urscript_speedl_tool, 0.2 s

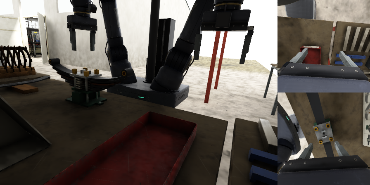R -234 25 732, 0 100 0, -67 0 -75, 75. L 231 24 489, 0 100 0, 85 0 -53, 110. Base. Camera 258, 1 28 96, 100 -5 0

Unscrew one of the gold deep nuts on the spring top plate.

speedl(in_tool([-0.055, -0.041, 0.118, 0.01, -0.01, 0.69]), a=5) # right
rq_move(174) # right
speedl(in_tool([0.000, 0.000, 0.000, 0.00, 0.00, 0.00]), a=5) # left
rq_move(0) # left
set_base([0.000, 0.000, 0.00])
